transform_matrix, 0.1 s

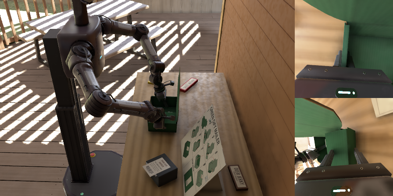R 484 -158 889, 28 64 -72, -2 -74 -67, 63. L 501 106 822, 33 2 -94, -5 -100 -4, 11. Base. Camera 467 -1478 1950, -5 83 -56, 100 4 -2
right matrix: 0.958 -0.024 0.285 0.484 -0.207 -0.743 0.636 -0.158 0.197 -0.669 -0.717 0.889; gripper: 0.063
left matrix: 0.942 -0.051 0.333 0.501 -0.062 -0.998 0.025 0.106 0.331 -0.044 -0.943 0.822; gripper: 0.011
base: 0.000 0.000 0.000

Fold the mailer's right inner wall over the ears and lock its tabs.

right matrix: 0.940 -0.028 0.340 0.489 -0.210 -0.835 0.509 -0.137 0.269 -0.550 -0.790 0.890; gripper: 0.056
left matrix: 0.937 -0.040 0.346 0.499 -0.080 -0.992 0.100 0.111 0.339 -0.122 -0.933 0.811; gripper: 0.006
